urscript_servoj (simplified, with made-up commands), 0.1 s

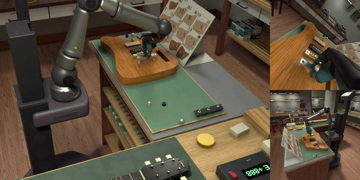R joints -4 23 -16 92 45 79 -114, 495 60 950, -1 4 -100, 2 100 4, 5, tips 15 32 124, 16 60 126, 7 45 63, -10 43 56, -22 42 51. Torso joints 557. Base. Camera -184 -1321 1831, 33 74 -58, 92 -39 2
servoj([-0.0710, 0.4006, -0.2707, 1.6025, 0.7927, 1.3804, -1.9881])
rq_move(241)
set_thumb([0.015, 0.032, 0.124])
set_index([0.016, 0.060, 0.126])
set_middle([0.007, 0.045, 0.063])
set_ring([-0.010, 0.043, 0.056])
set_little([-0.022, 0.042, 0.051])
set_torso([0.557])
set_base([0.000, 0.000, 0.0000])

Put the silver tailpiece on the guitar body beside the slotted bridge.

servoj([-0.0685, 0.4101, -0.2684, 1.6101, 0.7966, 1.3685, -2.0005])
rq_move(255)
set_thumb([0.016, 0.044, 0.121])
set_index([0.018, 0.049, 0.122])
set_little([-0.021, 0.041, 0.051])
